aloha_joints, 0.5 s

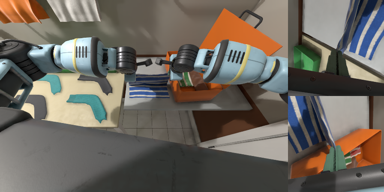R joints 115 26 -96 100 56 -71 -19, 600 -69 916, 54 9 -84, 82 15 55, 2. L joints 112 33 -94 112 51 -86 2, 558 137 916, 54 10 -84, -82 -15 -55, 2. Torso joints 408. Base. Head 9 57. Camera 182 11 1300, 53 9 -84, 16 -99 0
[1.962, 0.580, -1.639, 1.950, 0.892, -1.504, 0.029, 0.02, 2.005, 0.455, -1.682, 1.743, 0.972, -1.238, -0.330, 0.02, 0.408, 0.000, 0.000, 0.000, 0.160, 0.999]

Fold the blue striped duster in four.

[1.963, 0.520, -1.575, 1.617, 1.106, -1.427, -0.254, 0.00, 2.003, 0.285, -1.631, 1.322, 1.227, -1.252, -0.647, 0.00, 0.408, 0.000, 0.000, 0.000, 0.160, 0.998]
